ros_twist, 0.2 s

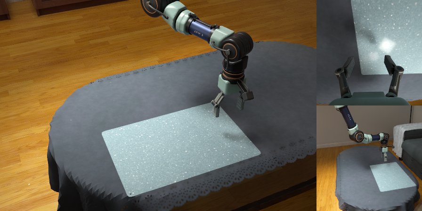R 378 166 81, -1 -1 -100, -1 -100 1, 79. Base. Camera 1144 -391 819, -73 30 -61, 39 92 -2

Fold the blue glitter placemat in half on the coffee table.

twist: {linear: {x: 0.005, y: -0.006, z: -0.166}, angular: {x: -0.01, y: 0.04, z: -0.04}}
gripper: {position: 0.079}
cmd_vel: {linear: {x: 0.000, y: 0.000}, angular: {z: 0.00}}
